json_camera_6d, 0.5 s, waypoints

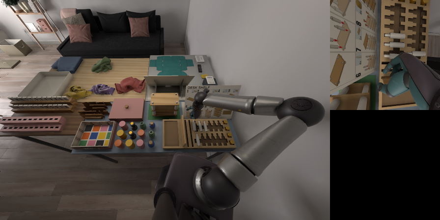R 185 12 834, -49 6 87, 67 66 33, 15, tips 15 26 124, 15 68 126, 6 44 74, -10 40 66, -21 40 59. Camera 869, 0 -54 -84
{"arm": {"position": [0.185, 0.012, 0.834], "rotation": [0.557, -0.748, 0.361, 0.673, 0.661, 0.332], "gripper": 0.015, "thumb": [0.015, 0.026, 0.124], "index": [0.015, 0.068, 0.126], "middle": [0.006, 0.044, 0.074], "ring": [-0.010, 0.040, 0.066], "little": [-0.021, 0.040, 0.059]}}

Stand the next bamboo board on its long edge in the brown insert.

{"arm": {"position": [0.089, 0.000, 0.801], "rotation": [0.885, -0.455, 0.103, 0.298, 0.722, 0.625], "gripper": 0.015, "thumb": [0.015, 0.026, 0.124], "index": [0.015, 0.067, 0.125], "middle": [0.006, 0.044, 0.074], "ring": [-0.010, 0.040, 0.066], "little": [-0.021, 0.040, 0.059]}}
